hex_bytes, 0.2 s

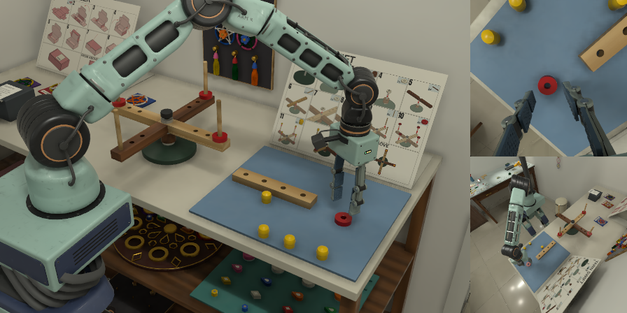R 253 758 1014, 1 100 0, -49 0 87, 52. Base. Camera 1610, 0 54 84, 100 0 0

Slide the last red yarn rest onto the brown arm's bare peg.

8017FA8108008008009FE800800800
